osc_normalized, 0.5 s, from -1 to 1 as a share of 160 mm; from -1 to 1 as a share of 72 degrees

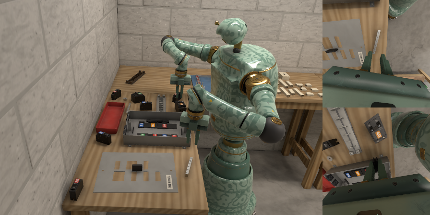R 334 -103 997, 2 7 -100, -98 22 0, 11. L 405 352 1010, 0 -1 -100, -89 47 0, 24. Base. Camera 759 1234 1661, -21 -86 -47, -98 21 4

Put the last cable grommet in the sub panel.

[-0.098, 0.531, -0.009, 0.034, -0.004, 0.001, 1.00, 0.000, 0.000, 0.000, 0.000, 0.000, 0.000, 0.57, 0.000, 0.000, 0.000]
